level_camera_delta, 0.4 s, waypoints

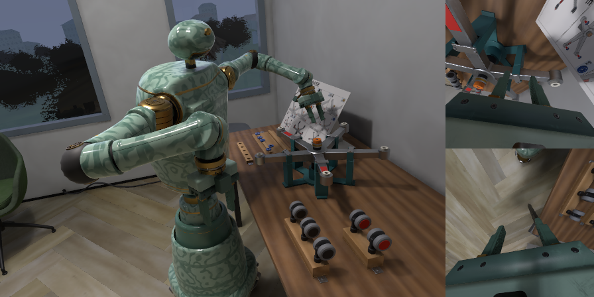R -65 437 598, 0 100 0, 77 0 64, 63. L 380 523 1352, 21 86 -46, 91 0 41, 41. Base. Camera 737, -5 41 91, 99 13 0

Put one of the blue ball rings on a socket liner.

R500500499 L392528595500511500503 B500500500
